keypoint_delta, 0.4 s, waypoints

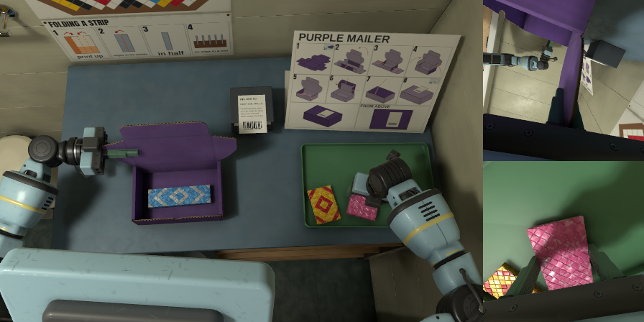R 324 1104 248, 0 100 1, 96 0 -27, 75. L -280 970 338, 100 9 4, -6 13 99, 3. Base. Camera 1945, -1 95 30, 100 1 0

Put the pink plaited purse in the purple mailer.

R499454501504501498495501501 L500502500500500504500499495 B500500500
